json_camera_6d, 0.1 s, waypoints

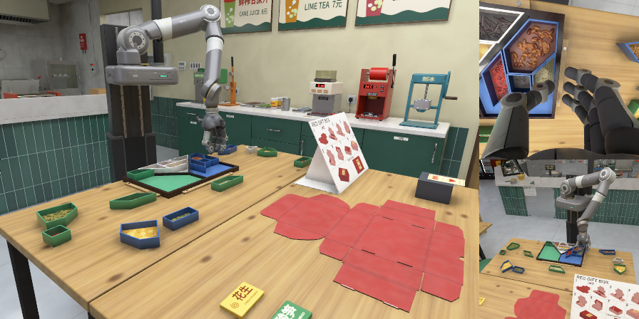R -126 -53 1484, 2 94 34, 56 -29 78, 15, tips 0 -20 176, 30 18 178, 0 18 178, -30 18 178. Base. Camera 448, 2 -96 -28
{"arm": {"position": [-0.126, -0.053, 1.484], "rotation": [-0.831, -0.178, 0.527, 0.556, -0.295, 0.777], "gripper": 0.015, "thumb": [0.000, -0.020, 0.176], "index": [0.030, 0.018, 0.178], "middle": [0.000, 0.018, 0.178], "ring": [-0.030, 0.018, 0.178]}, "base": [0.000, 0.000, 0.000]}

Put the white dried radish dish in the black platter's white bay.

{"arm": {"position": [-0.099, -0.074, 1.503], "rotation": [-0.880, -0.156, 0.448, 0.475, -0.310, 0.824], "gripper": 0.016, "thumb": [0.000, -0.021, 0.176], "index": [0.030, 0.019, 0.178], "middle": [0.000, 0.019, 0.178], "ring": [-0.030, 0.019, 0.178]}, "base": [0.000, 0.000, 0.001]}
